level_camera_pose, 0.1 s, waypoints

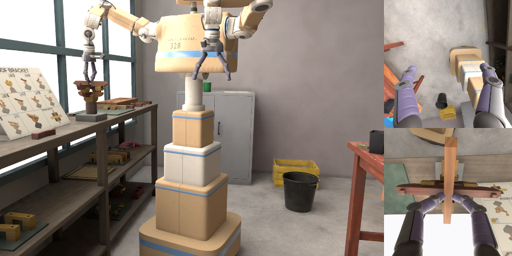R -541 42 1729, 0 100 2, -23 2 -97, 12, tips 0 -14 145, 0 14 146. L 78 13 1305, 0 100 0, -90 0 44, 126, tips 0 75 146, 0 -74 147. Base. Camera 1078, 0 17 99, 100 -1 0
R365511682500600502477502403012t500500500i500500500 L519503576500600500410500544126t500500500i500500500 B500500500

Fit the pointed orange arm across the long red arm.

R365511682499600502477502403001t500530483i500457471 B500499500
